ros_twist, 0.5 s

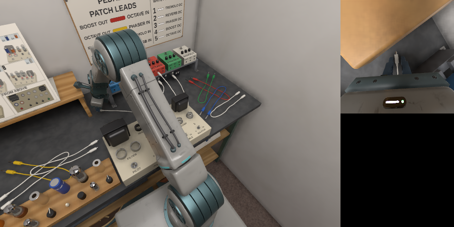R 677 142 35, 30 23 -93, 87 -47 16, 21. Base. Head -30 50. Camera -9 111 666, 56 -32 -76, -50 -87 0

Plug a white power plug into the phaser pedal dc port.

twist: {linear: {x: -0.002, y: -0.002, z: -0.024}, angular: {x: -0.01, y: 0.00, z: 0.00}}
gripper: {position: 0.021}
cmd_vel: {linear: {x: 0.000, y: 0.000}, angular: {z: 0.000}}
head: {pan: 0.00, tilt: 0.00}
